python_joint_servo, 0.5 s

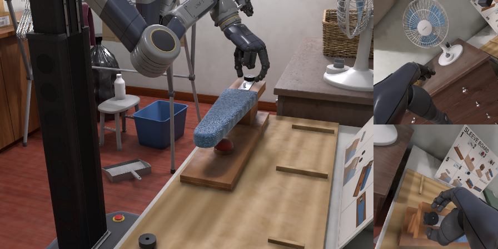R joints -3 48 -68 90 7 -107 85, 462 39 146, 0 -1 -100, 95 -32 0, 42, tips 14 18 124, 25 75 125, 6 75 125, -10 41 60, -22 40 54. L joints 34 3 35 137 52 -103 -40, 323 358 242, 34 0 -94, -94 0 -34, 96, tips 15 12 123, 21 -106 124, 4 -106 125, -13 -107 122, -28 -104 102. Torso joints 640. Base. Camera 705 -1077 477, -33 86 -39, 93 36 -1
right.servo_j([-0.045, 0.841, -1.182, 1.574, 0.121, -1.868, 1.476])
right.gripper.move(0.042)
right.move_thumb(0.014, 0.018, 0.124)
right.move_index(0.025, 0.075, 0.125)
right.move_middle(0.006, 0.075, 0.125)
right.move_ring(-0.010, 0.041, 0.060)
right.move_little(-0.022, 0.040, 0.054)
left.servo_j([0.596, 0.046, 0.607, 2.385, 0.907, -1.800, -0.697])
left.gripper.move(0.096)
left.move_thumb(0.015, 0.012, 0.123)
left.move_index(0.021, -0.106, 0.124)
left.move_middle(0.004, -0.106, 0.125)
left.move_ring(-0.013, -0.107, 0.122)
left.move_little(-0.028, -0.104, 0.102)
torso.move(0.640)
base.move(0.000, 0.000, 0.000)

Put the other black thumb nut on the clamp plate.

right.servo_j([0.036, 0.850, -1.165, 1.687, 0.146, -1.917, 1.398])
right.move_index(0.024, 0.075, 0.125)
right.move_middle(0.006, 0.076, 0.125)
right.move_ring(-0.010, 0.041, 0.065)
right.move_little(-0.021, 0.039, 0.058)
left.servo_j([0.596, 0.046, 0.606, 2.388, 0.907, -1.800, -0.695])
